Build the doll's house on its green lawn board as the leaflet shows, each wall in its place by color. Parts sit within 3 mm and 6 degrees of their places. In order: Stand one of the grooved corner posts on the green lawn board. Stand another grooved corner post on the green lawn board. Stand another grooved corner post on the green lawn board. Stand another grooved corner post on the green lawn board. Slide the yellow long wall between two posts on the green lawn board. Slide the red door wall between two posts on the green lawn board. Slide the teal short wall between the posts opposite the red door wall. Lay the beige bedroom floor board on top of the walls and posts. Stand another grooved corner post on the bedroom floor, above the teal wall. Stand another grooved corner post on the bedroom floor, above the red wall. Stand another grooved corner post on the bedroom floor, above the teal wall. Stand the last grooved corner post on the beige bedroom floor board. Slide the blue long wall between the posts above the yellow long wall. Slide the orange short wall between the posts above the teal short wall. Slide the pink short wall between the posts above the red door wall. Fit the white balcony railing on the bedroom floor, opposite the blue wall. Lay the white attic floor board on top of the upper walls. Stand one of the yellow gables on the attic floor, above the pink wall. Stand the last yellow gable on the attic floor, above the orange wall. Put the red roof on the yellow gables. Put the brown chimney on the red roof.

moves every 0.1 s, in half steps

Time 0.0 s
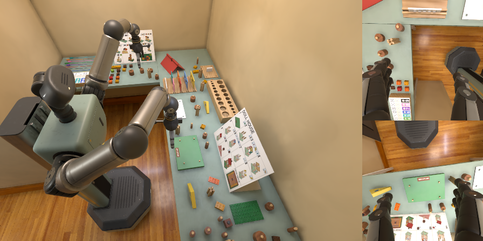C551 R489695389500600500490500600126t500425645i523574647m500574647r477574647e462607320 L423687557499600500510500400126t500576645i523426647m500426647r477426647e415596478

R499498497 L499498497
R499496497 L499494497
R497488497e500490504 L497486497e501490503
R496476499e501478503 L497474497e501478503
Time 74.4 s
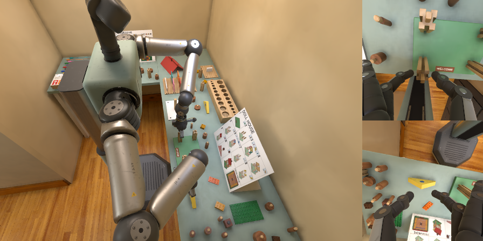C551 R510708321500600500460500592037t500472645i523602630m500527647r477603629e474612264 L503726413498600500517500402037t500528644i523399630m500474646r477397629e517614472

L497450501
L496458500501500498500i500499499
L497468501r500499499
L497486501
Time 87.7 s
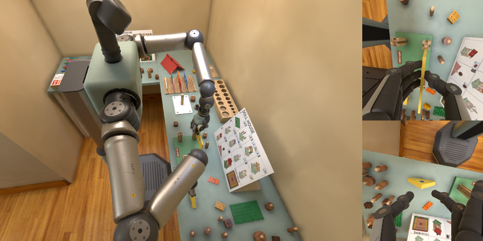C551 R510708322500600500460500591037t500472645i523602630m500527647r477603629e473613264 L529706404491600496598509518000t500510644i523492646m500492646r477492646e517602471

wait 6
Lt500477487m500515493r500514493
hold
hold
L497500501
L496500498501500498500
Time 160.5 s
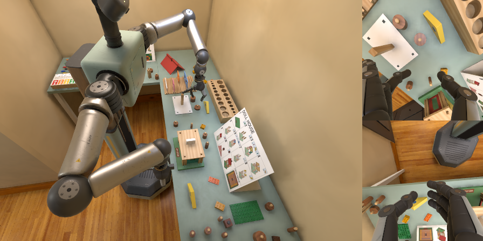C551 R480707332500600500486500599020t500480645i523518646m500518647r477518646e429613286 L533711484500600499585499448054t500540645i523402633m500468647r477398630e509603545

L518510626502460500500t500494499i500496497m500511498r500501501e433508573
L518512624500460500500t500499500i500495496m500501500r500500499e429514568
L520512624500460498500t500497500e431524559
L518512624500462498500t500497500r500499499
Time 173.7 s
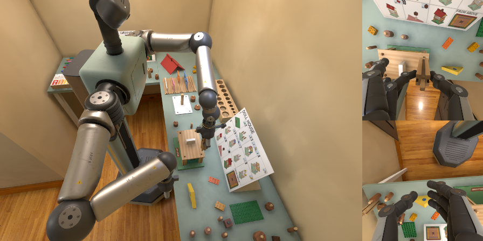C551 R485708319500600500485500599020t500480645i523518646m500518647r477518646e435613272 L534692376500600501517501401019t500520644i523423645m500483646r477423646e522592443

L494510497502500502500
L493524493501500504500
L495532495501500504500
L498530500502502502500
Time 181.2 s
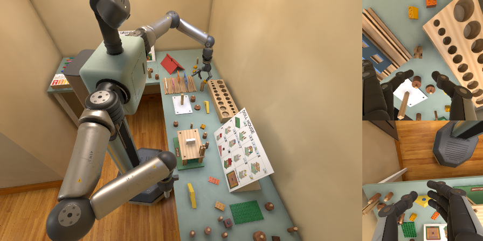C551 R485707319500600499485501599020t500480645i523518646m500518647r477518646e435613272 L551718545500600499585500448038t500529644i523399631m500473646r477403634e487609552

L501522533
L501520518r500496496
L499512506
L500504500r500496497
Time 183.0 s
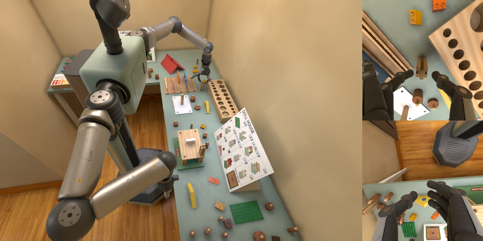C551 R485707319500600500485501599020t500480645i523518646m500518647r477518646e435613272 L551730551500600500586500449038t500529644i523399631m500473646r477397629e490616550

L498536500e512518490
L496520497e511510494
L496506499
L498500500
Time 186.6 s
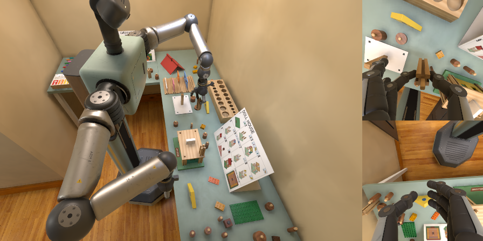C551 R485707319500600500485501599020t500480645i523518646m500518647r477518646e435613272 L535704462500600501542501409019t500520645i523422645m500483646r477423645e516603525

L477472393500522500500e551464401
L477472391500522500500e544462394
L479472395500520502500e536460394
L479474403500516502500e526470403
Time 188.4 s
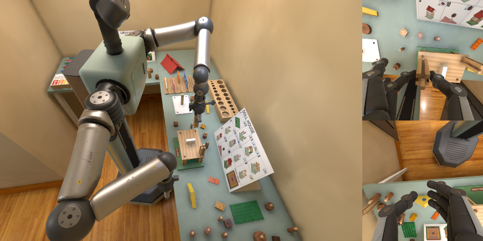C551 R485708319500600500485500599020t500480645i523518646m500518647r477518646e435613272 L526693416500600501516501401019t500520645i523422645m500483646r477423645e529591482

hold
L497498504
hold
hold
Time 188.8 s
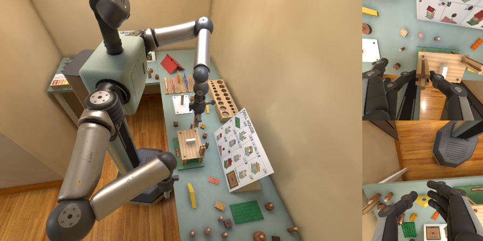C551 R485707319500600500485500599020t500480645i523518646m500518647r477518646e435613272 L526693416500600501516501401019t500520645i523422645m500483646r477423645e529591482

L499510506500498500500
L501524508
L501530508498498500500
L499528504498498500500
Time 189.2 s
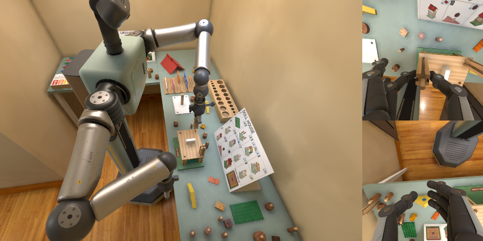C551 R485708319500600500485500599020t500480645i523518646m500518647r477518646e435613272 L527698417500600501518501402019t500520645i523422645m500483646r477423645e529594483

L499522504498498500500
L498516502
L498512502
L498508502
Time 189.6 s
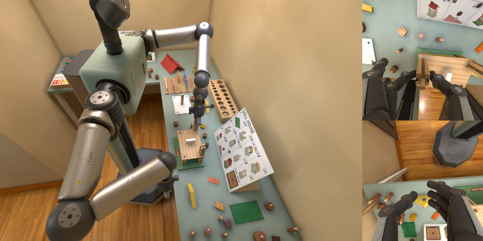C551 R485707319500600500485500599020t500480645i523518646m500518647r477518646e435613272 L527702417500600500518500402019t500520645i523422645m500483646r477423645e530597483

hold
hold
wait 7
L498500502
L498504500
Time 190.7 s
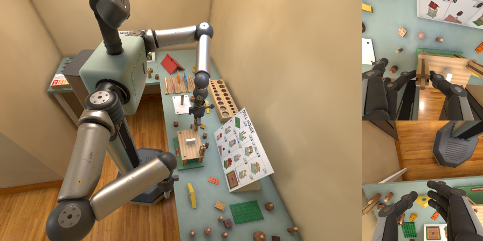C551 R485707319500600500485500599020t500480645i523518646m500518647r477518646e435613272 L527702417500600500518500402019t500520645i523422645m500483646r477423645e530598482

L498508500500502502500
L500510502
L498510502
L498510502
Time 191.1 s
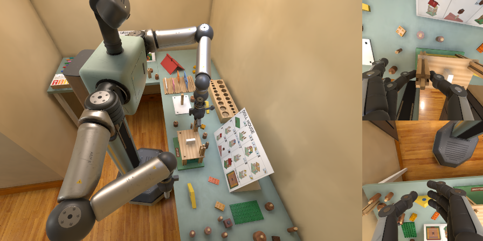C551 R485708319500600500485500599020t500480645i523518646m500518647r477518646e435613272 L527705416499600500517500402019t500520645i523422645m500483646r477423645e530599482

L497508504
L497508504
L498510502
L500510502
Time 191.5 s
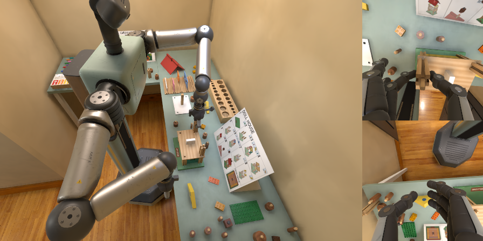C551 R485707319500600500485500599020t500480645i523518646m500518647r477518646e435613272 L527707416499600500517500402019t500519645i523422645m500483646r477423645e531601482

L498498502t500487495m500521491
Lt500485495m500524490
hold
L499498504t500485494
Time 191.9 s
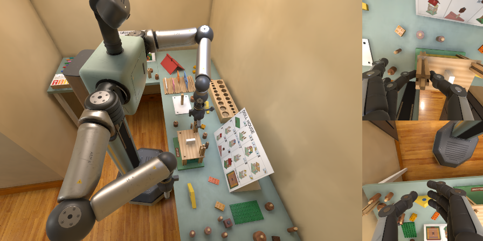C551 R485708319500600500485500599020t500480645i523518646m500518647r477518646e435613272 L527707416499600500517500402019t500519645i523422645m500483646r477423645e531601481

Lm500523490
hold
Lt500487495i500501500m500521491
Rt500494502i500509503m500506502r500509503 Lt500489496m500518493
Rt500478506i500528506m500522505r500528506
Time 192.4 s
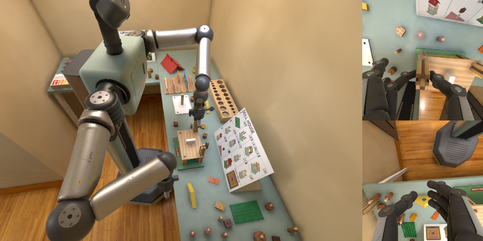C551 R485707319500600500485500599022t500479645i523520647m500519647r477520647e435613272 L527707417499600500517500402019t500519645i523423645m500483646r477423645e530601482

Rt500461504i500564495m500541503r500564495
Rt500454499i500569483m500547498r500569483
Rt500461495i500552479m500535495r500552479
hold
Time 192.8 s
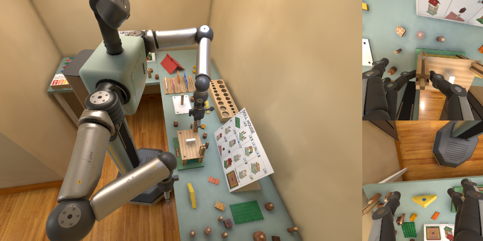C551 R485707319500600500485500599114t500436649i523591638m500567649r477591638e435613272 L527707417499600500517500402019t500519645i523423645m500483647r477423645e531601482

Rt500488496i500511491r500511491
Rt500496498
Rt500499499m500500499r500503497 Lt500490497i500499500m500516494
Rt500504499m500496500 Lt500496499m500507498
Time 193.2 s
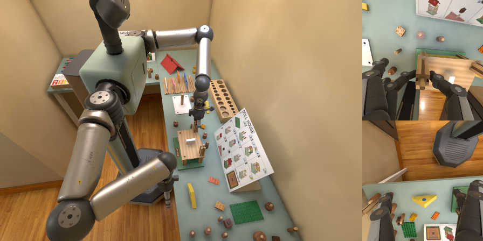C551 R485707319500600500485500599126t500425646i523598633m500573647r477602630e435613272 L527707417499600500517500402019t500519645i523423645m500483647r477423645e531601482

Rt500507499i500504496m500493500 Lt500501500i500501500m500499500
Rt500510499m500491500 Li500501500
Rt500510500m500490500
Rt500509500m500490500 Lt500501500m500500499
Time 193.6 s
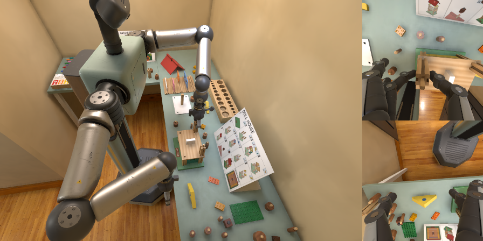C551 R485708319500600500485500599109t500435645i523598633m500563647r477602629e435613272 L527707417499600500517500402023t500521645i523423645m500481647r477423645e531601482

Rt500507500m500489500 Lt500502500i500497499m500497500r500497499
Rt500506500m500489500 Lt500507500i500491496m500493500r500492496
Rt500506500m500489500 Lt500508500i500484491m500492500r500486492
Rt500507500m500489500 Lt500505500i500484490m500495500r500486492
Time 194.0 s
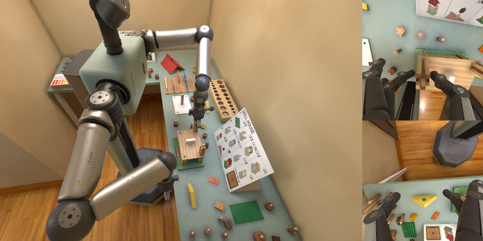C551 R485708319500600500485500599091t500442646i523598633m500551647r477602629e435613272 L527707417499600500517500402031t500525645i523418643m500476647r477418643e531601482

Rt500508500m500489500 Li500485490m500498500r500488492
Rt500508500m500489500 Li500489492r500490493
Rt500509500m500489500 Li500493495r500492493
Rt500509499m500495499 Lr500494495
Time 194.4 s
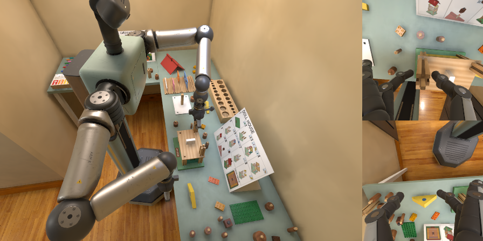C551 R485708319500600500485500599070t500450646i523598633m500538647r477602629e435613272 L527707417499600500517500402037t500528645i523400631m500473647r477402633e530601482

Rt500509499m500495499
Rt500509500m500497500
Rt500509500
Rt500501500m500497500 Li500500499
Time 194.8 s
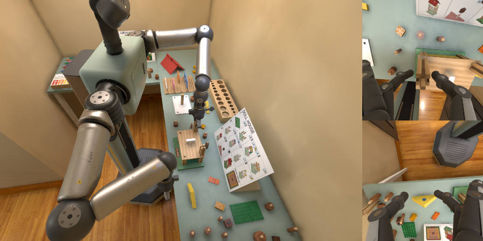C551 R485708319500600500485500599053t500461645i523598633m500532647r477602629e435613272 L527707417499600500517500402037t500528645i523398630m500473647r477398629e531601482

Rt500509499i500503497m500484497r500497503
Rt500502500i500505496m500499500r500501500 Li500499499
R500498500
R513502482498510500500t500502500i500504496m500508501
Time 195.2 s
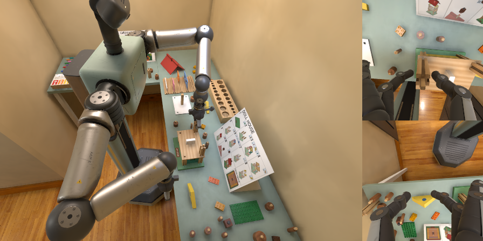C551 R485708319500600500485500599044t500465645i523600632m500527646r477602629e435613272 L527707417499600500517500402037t500528645i523397629m500473647r477398629e531601482

R529508458498524500500i500503497
R545516436498538500500i500503497
R555518422496550497500 L500498502
R558518418496556497500 L500476502
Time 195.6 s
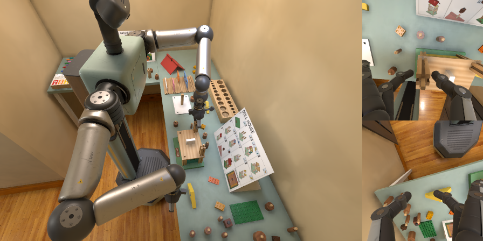C551 R495711306501600498512502599046t500467645i523600632m500531646r477601630e436613272 L527707417499600500517500402037t500528645i523397629m500473647r477398629e530601482

R556518418494560497500 L497448504
R553516424495562495500i500504496 L498426512498498500500
R553516426495562495500 L502418527500494500500e485438532
R553516424495562495500 L507454556500490500500e480444545
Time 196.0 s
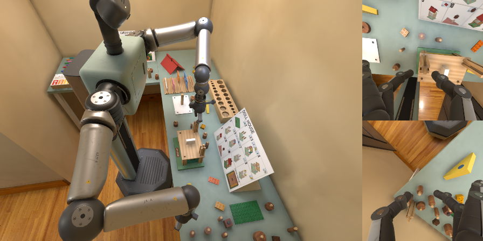C551 R507715288501600495555504583046t500467645i523600631m500531646r477601630e442614272 L528692419499600499519500402037t500528645i523397629m500473647r477398629e528591487

R555516424495560495500 L511508583500486500500e485486568
R555516426495558495500 L512540589500486500500e490522573
R555516426495556493500 L513548581500486500500e492532563
R550514429497550493500 L511544569500486500500e491538557
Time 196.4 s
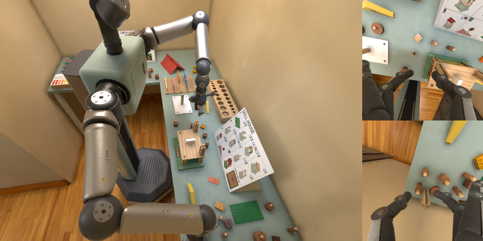C551 R520719271501600492586503551046t500467645i523600631m500531646r477601630e452615274 L530698436499600499530500404037t500528645i523397629m500473647r477398629e525592502

R541512438497540495500 L507536556500490498500
R533510449497532495500 L504530547500492498500
R527506460497522495500 L504522537500494498500
R519504473498514498500 L501516529500496500500
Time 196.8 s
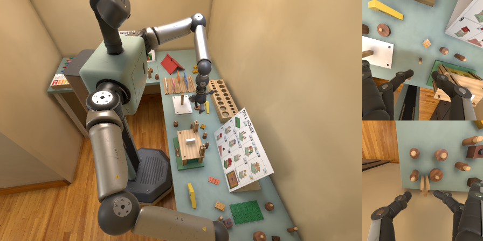C551 R528722259502600491596501528046t500467645i523600631m500531646r477601630e461618277 L532705446500600500536499407037t500528645i523397629m500473647r477398629e523597511

R511502482498510498500 L501510520
R505498493e517494505 L500504510
Re512494502
R500496502
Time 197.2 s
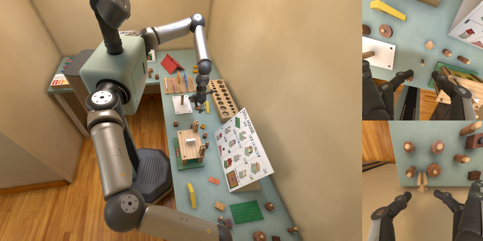C551 R530722256502599490597500523046t500467645i523600631m500531646r477601630e463617278 L533707449500600500536500407037t500528645i523397629m500473647r477398629e522599513

hold
hold
hold
hold
R497496506
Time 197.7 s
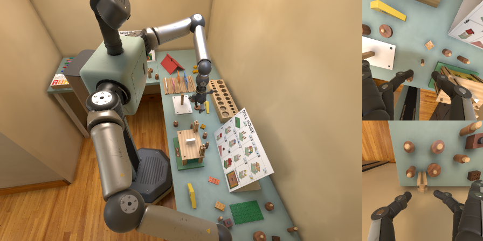C551 R530722256503599490597500523046t500467645i523600631m500531646r477601630e463617278 L533707449500600500536500407037t500528645i523397629m500473647r477398629e522599513

hold
L497500504
R500498502
hold
R498508502t500503500i500502498m500498500
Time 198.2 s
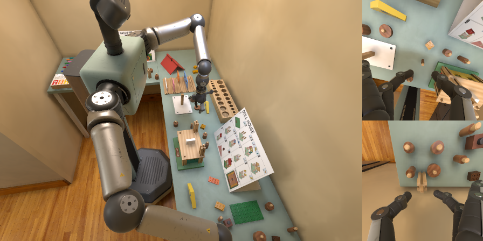C551 R530722256503599490597500523046t500467645i523600631m500531646r477601630e463617278 L532707449500600500536500407037t500528645i523397629m500473647r477398629e522599513

R496530501500502500500t500501500m500499500r500501499
R496546501t500509498i500501499m500486497r500499500
R497546504500502500500t500502500i500503497m500498500r500501499
R498538502t500503500m500497500
